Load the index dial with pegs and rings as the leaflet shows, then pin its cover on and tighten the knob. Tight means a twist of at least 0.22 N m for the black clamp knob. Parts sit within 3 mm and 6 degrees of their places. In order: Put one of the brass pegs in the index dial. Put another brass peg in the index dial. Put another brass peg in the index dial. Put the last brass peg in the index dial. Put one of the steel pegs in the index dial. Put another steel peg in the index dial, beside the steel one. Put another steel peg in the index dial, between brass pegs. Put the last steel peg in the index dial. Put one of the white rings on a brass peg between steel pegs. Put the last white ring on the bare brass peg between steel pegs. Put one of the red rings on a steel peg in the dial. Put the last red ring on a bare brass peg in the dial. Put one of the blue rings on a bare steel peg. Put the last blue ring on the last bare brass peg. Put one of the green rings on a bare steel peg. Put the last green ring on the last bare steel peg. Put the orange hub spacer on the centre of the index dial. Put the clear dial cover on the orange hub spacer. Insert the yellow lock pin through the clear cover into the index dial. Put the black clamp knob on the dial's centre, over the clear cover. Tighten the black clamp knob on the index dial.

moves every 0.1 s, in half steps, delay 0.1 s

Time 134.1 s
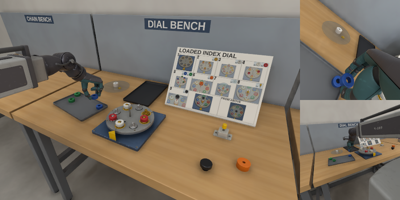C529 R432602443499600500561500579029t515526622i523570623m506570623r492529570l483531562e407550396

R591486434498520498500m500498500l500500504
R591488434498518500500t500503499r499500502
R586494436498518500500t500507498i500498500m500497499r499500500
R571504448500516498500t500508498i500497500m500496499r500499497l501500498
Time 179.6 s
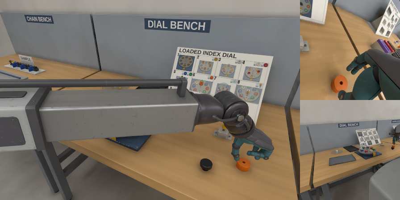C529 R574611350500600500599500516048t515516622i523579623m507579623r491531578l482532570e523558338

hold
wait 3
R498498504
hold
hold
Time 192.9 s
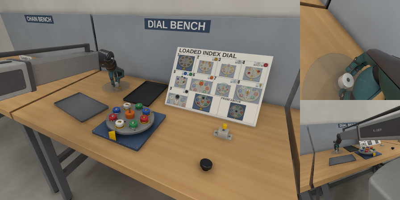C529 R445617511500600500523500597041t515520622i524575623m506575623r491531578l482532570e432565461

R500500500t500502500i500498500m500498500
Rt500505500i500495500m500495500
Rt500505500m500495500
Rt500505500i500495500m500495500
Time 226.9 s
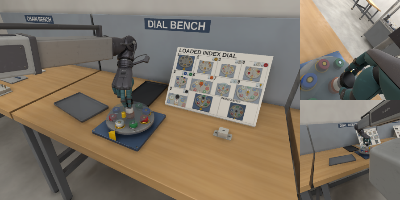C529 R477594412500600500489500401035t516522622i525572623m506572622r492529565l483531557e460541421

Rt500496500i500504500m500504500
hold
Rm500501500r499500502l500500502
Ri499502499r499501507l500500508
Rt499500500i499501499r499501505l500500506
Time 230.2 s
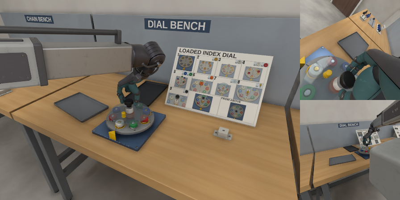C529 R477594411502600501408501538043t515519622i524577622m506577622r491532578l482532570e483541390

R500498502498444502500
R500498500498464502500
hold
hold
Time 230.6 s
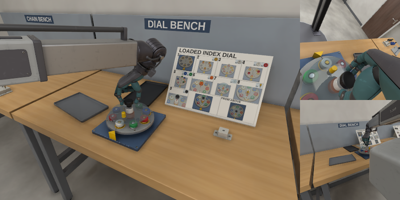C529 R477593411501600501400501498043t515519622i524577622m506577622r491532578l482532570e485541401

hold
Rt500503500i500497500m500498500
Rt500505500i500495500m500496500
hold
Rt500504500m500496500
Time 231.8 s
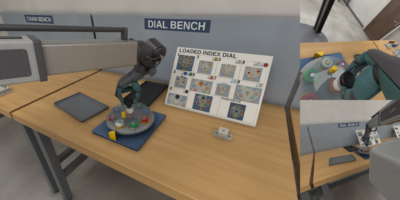C529 R477593411500600500400500494032t515525622i524572623m506572623r492531577l482532569e485541402

R500500500500520500500t501511497m500494498r500499496l501499496
R502500500500540500500t501513496i500494499m500492498r500499496l501499496
R500500502500562500500r500499496l501499496
R500500500500582500500t501514497m500491498r500499496l501500496
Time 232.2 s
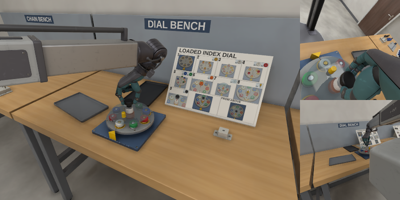C529 R478594411500600500400500510031t515525622i524572622m506572623r492530572l483531563e486541398

R502500500502596500500t501516496i499493500r500499496
R502500500502604500500t502517495i499493499m499490497r500499496l500500498
R500500502500606500500t502518495i499492499r500499496l500500498
R500500502500606500500t501516495r500500496
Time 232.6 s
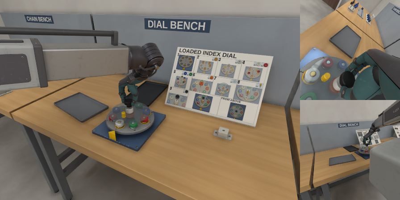C529 R477594411500600499430500571031t515526622i524572623m506571623r492529568l484530559e479541381

R502500502500606498500i499494499m500492498l500501499
R502500502500606498500t501515496m500493498r500500497
R502500500500606498500t501514496i499495499r500500497
R502500502500604498500m500494498
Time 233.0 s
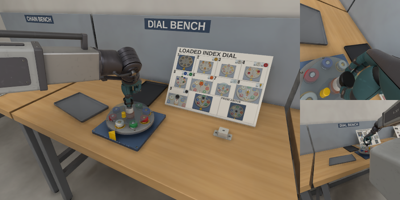C529 R477594411499600499492501600031t516525622i524571623m506570623r492528565l483531557e461540371

R500500502500600496500t500514496
R500500502500596498500t500516496m500493498
R502500502498596498500
R502502504498596498500
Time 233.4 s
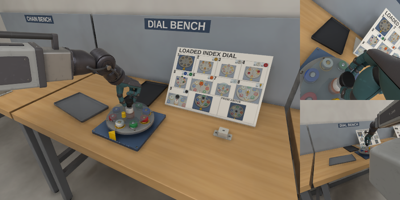C529 R477594411499600500564501577031t515525622i524571623m506570623r492528564l483531556e442540373

R502502504498600498500
R504502502496606500500t503516495
R504502502496608500500
R504502502496606500500
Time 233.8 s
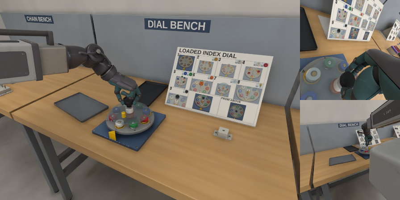C529 R477594411499600501599501513031t513525622i524571623m506571623r492528564l483531556e434540388

R504502500496606502500
R504502500496608502500
R504502500496608502500t504517495i499495499
R504502500498606502500
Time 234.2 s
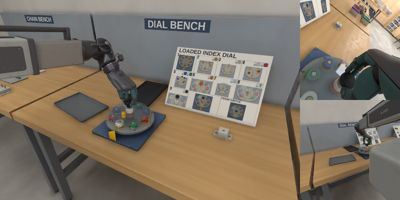C529 R477594412500600502572501430031t514525622i524571623m506570623r492528564l483531556e440540408

R504502500498598504500
R504502500498584504500i499494499m500492497
R504502500498564504500t505518495
R504502500498544504500m500491497
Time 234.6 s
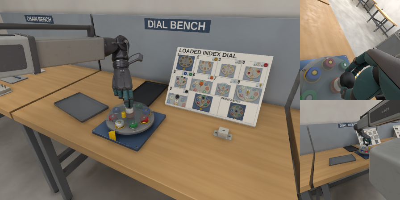C529 R477594412501600501508501400031t514525622i524571623m506571623r492528564l483531556e455541419

R502502500498522504500t505519494i499493499
R502502498498508502500
hold
hold
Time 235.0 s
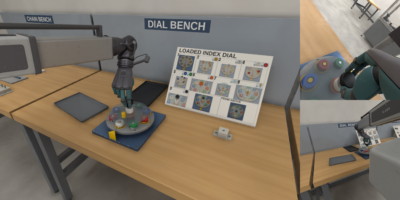C529 R477594412501600500487500401030t515525622i524571623m506571622r492528564l483531556e461541421

Rt503514496i499495499m500493498
Rt501505499i500498500m500498500r500500499
Rt500499500i500501500m500501500r500500501l501500500
Rr499500500l500500499
Ri500501500m500501500r500500499l499500500
R502500500t501500500i500501500m500501500r500500499l500500501
Rt501498500i500503500m500503500l500500501
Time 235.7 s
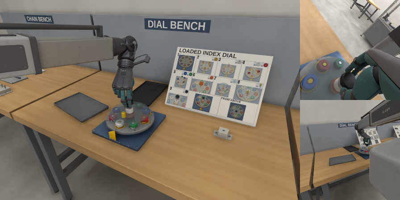C529 R477594411501600500487500401034t514523622i524572623m506572623r492528564l483531556e461541421

Rt501496500i500503500m500505500
Rm500503500
Rt500497500r500500503l501499504
R502500500500496500500t500499500i500501500r499502506l501499507
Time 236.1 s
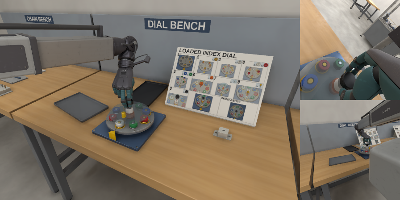C529 R477594411500600500487500401041t515520622i524575623m506576623r492528564l482531556e461541421

R502500500500484500500r499501508l500500506
R500500500500468500500l499502509
R500500502500446500500i500501500r500501503
R500500502500426500500r500501503l500501505
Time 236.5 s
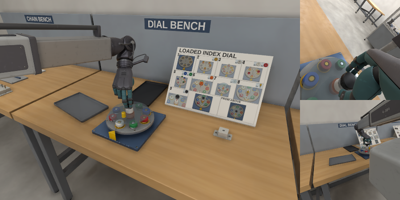C529 R478594411500600500499500400042t515519622i524576623m506576623r491529572l482531564e458541420

R500500500502410500500r500501503l501501504
R500498500502400500500r500501503l500501502
R500498500500394498500l500501502
R500500500500392498500
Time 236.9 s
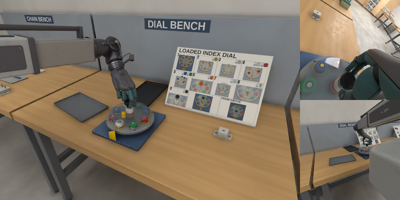C529 R478594412499600500559501420043t515519622i524576623m506576623r492531577l482532569e444540412

R500500500502392498500
R500500500502394498500
R500500500502394498500
R500498498504394498500
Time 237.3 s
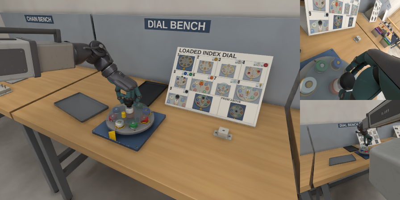C529 R477594412499600499599501487043t515519622i524576623m506576623r492531578l482532570e434540393

R502498498504398498500
R504498498502402498500
R504500498502404500500
R504500500504404500500
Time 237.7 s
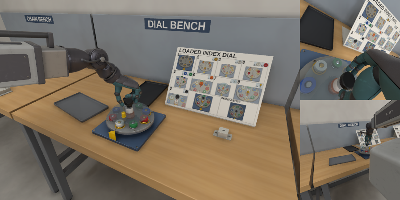C529 R477594411500600498580501560043t515519622i524576623m506576623r492531578l482532570e439540376

R504500500504400502500
R504500500502396502500
R502498502502394502500
R502498502502394502500
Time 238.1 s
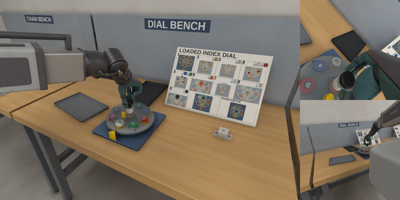C529 R477594411501600498517501598043t515519622i524576623m506576623r492531578l482532570e456540370

R502500502502392502500
R502502502502392504500
R502500502500392504500
R502500502498394502500
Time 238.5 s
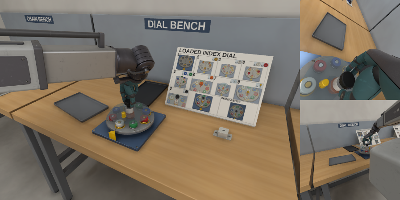C529 R477594411501600500441501581043t515519622i524576623m506576623r492531578l482532570e475541378

R502500502500400502500
R502500502500410502500
R502500500498428502500
R502498502498448502500
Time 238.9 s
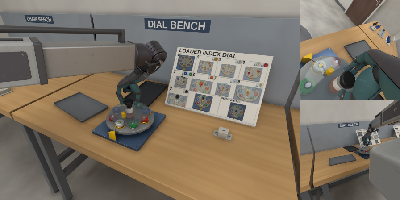C529 R477594411501600501404501527043t515519622i524576623m506576623r492531578l482532570e485541395

R502498502498470502500
R500500502498488502500
hold
hold
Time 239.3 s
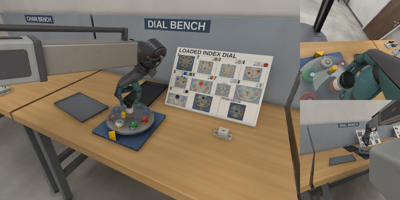C529 R478594412500600501400500495043t515519622i524576623m506576623r492531578l482532570e486541402

Rt500504500i500497500m500497500
Rt500505500i500496500m500496500
Rt500505500m500496500
Rt500504500i500496500m500496500
Rt500504500m500496500
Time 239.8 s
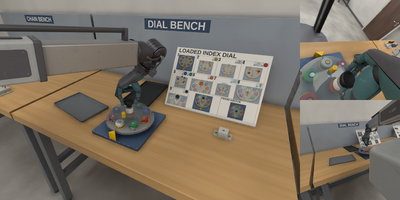C529 R477594412500600500400500494035t515523622i524573623m506573623r492531578l482532570e486541402

Rt500501500i499501500m501500500
Rt501508498i499498500m500497499r500499498l501500499
Rt501515495i499494499m500493497r500499496l501499496
Rt501518494i499491499m500491497l502499496
Rr500499496l502499496
R500500500500508500500t502517495i499491499m500490498r500499496l502500496
